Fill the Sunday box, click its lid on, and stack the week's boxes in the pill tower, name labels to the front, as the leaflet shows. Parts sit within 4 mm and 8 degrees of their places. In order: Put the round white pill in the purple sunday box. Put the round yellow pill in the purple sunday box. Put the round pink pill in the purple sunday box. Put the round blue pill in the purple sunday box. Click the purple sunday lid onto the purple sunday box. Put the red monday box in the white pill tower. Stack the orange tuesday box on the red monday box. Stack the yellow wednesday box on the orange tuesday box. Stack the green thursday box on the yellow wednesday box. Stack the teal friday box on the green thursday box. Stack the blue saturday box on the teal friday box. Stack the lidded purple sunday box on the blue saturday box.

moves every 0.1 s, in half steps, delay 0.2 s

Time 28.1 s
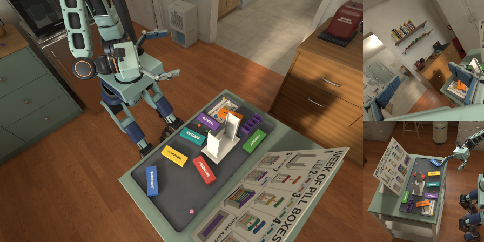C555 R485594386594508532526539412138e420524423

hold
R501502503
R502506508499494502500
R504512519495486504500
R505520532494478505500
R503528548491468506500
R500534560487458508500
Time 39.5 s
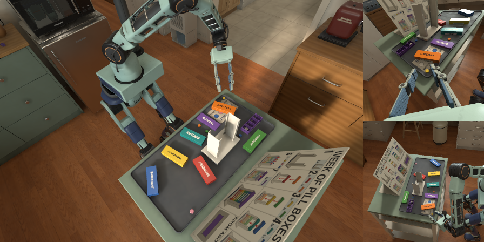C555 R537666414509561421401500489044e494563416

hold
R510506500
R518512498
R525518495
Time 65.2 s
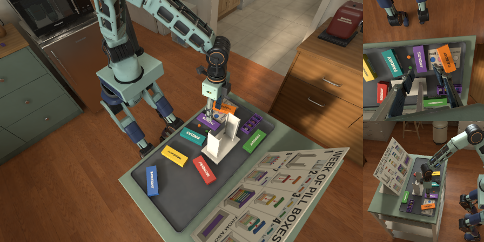C555 R519658371501600500558500581060e450537391

R496518499
hold
hold
hold
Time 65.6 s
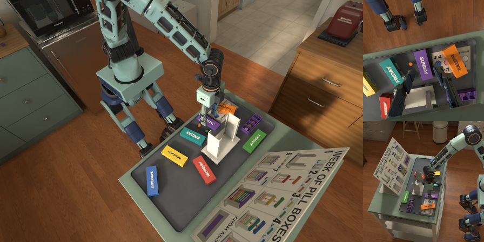C555 R516666370500600500565500576060e451538390

R502506501
R505514503
R505524503
R503530502
R502528501
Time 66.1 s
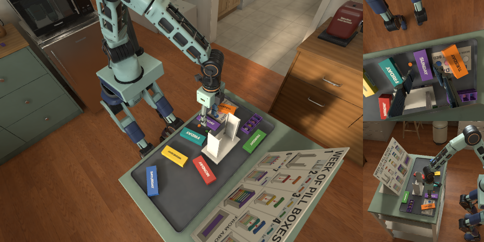C555 R516667371500600500565500576060e452539389

R502520501e503510488
R500510500498498499500
hold
hold
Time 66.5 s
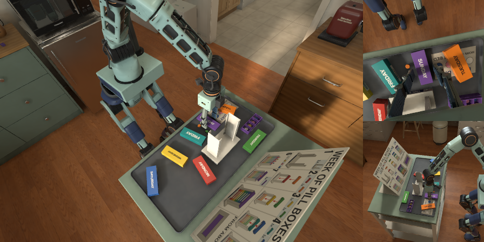C555 R516672371500600500565500576060e455542387

R500500500500500500468
hold
hold
hold
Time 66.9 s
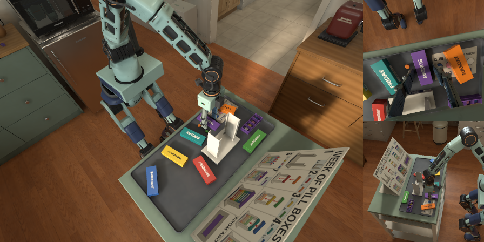C555 R516673371500600499564500577060e455542387

hold
hold
hold
hold
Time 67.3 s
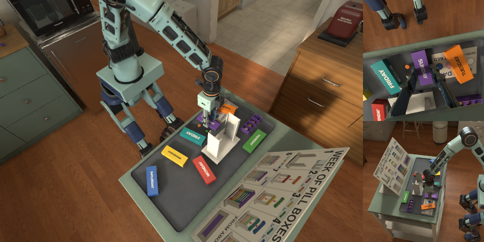C555 R516673371500600499564500577039e455542387

R500488500
R502476501
R509468501500490500500
R518472502502478501500
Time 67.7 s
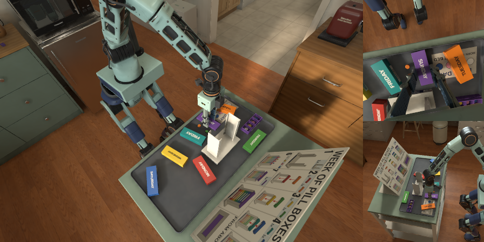C555 R516672371500600499564500577039e454541387

R534478504502464501500
R547488506500450500500
R555492508500440500500
R555494508500438500500
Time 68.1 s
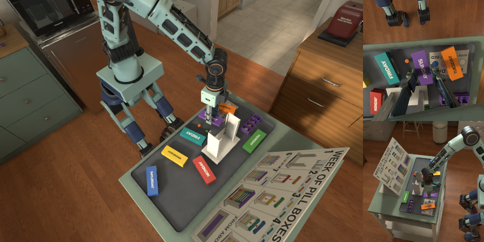C555 R520666371500600500552500585039e453541387

R555496508500438500500
R558496508500438500500
R556496507498438499500
R556494507499438497500e526534476
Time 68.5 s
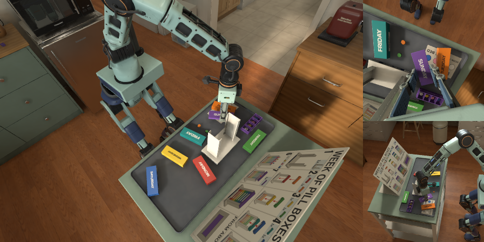C555 R532664373499600500508500600039e459547383

R556494510501438498500
R553496507500440500500
R552498509500442500500
R543502508500450500500
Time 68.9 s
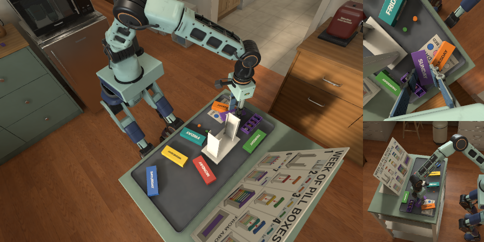C555 R544663375500600500463500593039e465554378

R529506503498466499500
R518510502498482499500
R509506501498492499500
hold
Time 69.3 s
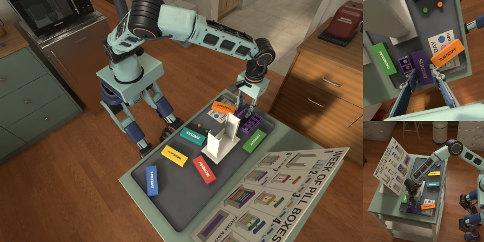C555 R553664376499600500432500574039e472561377

R498500499501500498500
hold
R500500500
hold
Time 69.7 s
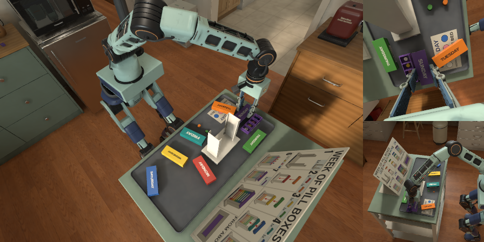C555 R554664376500600500430501571039e472562376

hold
R505502493498500496500
R513502485496500492500
R521502473492500487500
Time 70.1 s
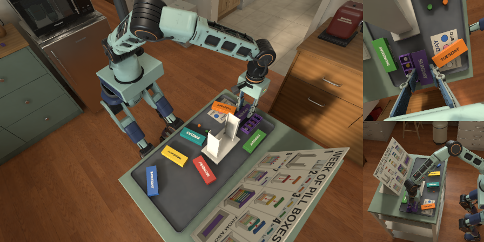C555 R555664376501600500430500571039e472562376

R527504465489500480500
R524504468491500482500
R519504476492498487500
R512510489
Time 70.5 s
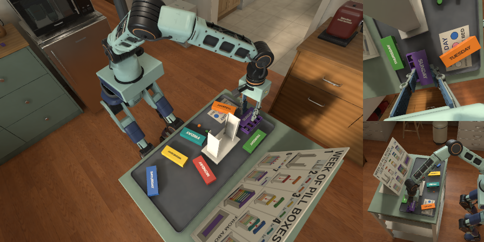C555 R559665371510599495430511571039e471561376

R507514497
R504512501
R504506501
R504502501
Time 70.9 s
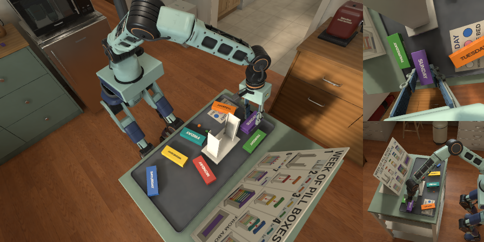C555 R562667368515598491430517570039e471561376

R506500499
R506500499
R504502501497502501500
R504504501495502504500
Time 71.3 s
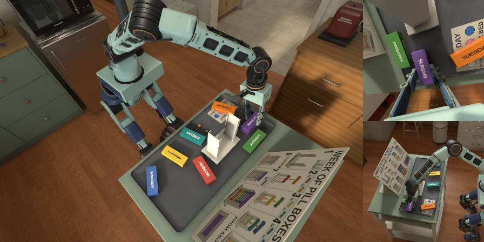C555 R563668368515598491430517570039e472562376

R504502501497500505500
R504504501502500508500
R506504499506500509500
R506504499508500510500
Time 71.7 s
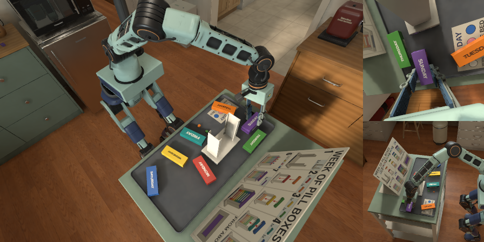C555 R564668368513599489430517570039e474563377

R506502499510500510500
R506504499512500511500
R503504499512500511500
R502504501
